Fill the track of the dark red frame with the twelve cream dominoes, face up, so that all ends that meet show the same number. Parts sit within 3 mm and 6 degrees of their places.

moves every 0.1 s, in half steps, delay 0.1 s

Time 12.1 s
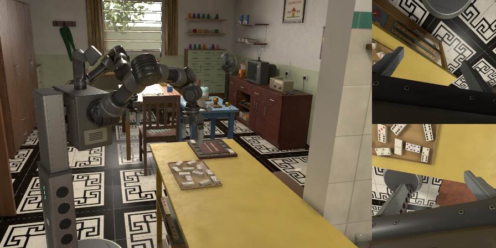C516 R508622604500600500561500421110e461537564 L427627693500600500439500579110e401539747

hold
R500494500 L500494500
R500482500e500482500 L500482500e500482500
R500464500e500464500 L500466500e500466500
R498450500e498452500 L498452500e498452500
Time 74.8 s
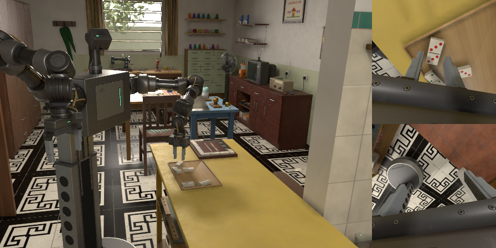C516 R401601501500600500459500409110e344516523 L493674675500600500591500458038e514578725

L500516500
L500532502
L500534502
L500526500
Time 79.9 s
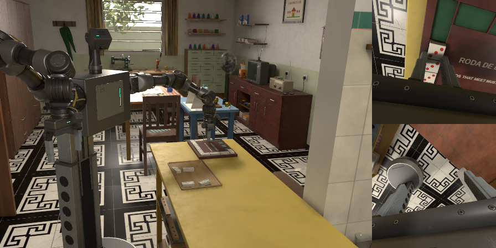C516 R401601501500600500458500409110e344516523 L541679774500600500522500402026e488578779

hold
L500500500500500500512
hold
hold
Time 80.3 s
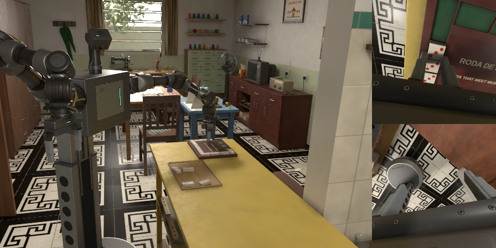C516 R401601501500600500458500409110e344516523 L540679774500600500522500402030e488578779

L500500500
L500498500
L500482500
L500462496
L494452479
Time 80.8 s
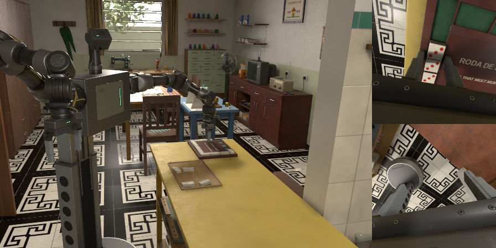C516 R401601501500600500458500409110e344516523 L541678774500600500522500402038e488578779

L487456455
L477468422500502500500
L468480395
L464490375500504502500
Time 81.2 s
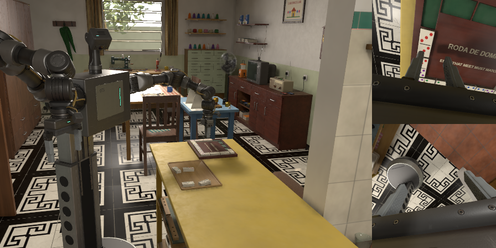C516 R401601501500600500458500409110e344516523 L538670766500600500521500402038e485574782

L464498369500504502500
L461500367498504502500
L461500365498504500500
Re498500500 L461500367498504500500e550496440
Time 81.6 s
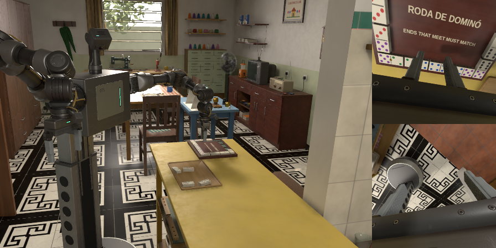C516 R401601501500600500458500409110e344516523 L530669740500600500519500402038e490574777

L461500365e557492429
L461500365500504500500
L461500365
L464502369500504502500
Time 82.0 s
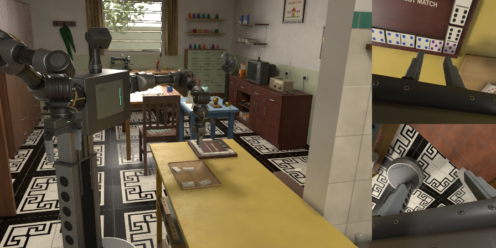C516 R401601501500600500458500409110e344516522 L522668712500600500516500401038e501573762

L464500369498504502500e549500392
L461500367498504500500
L462502369500504500500
L462510369500504500500
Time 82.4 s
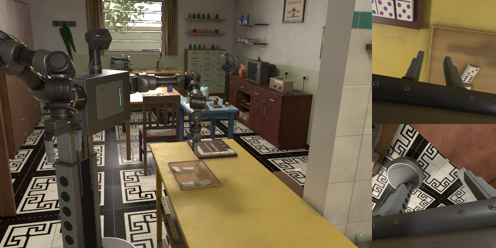C516 R401601501500600500458500409110e344517523 L514669685500600500514500401038e511574740

L465522379
L472526405498502500500
L483522435498502500500e503516431
L493512471e501502468
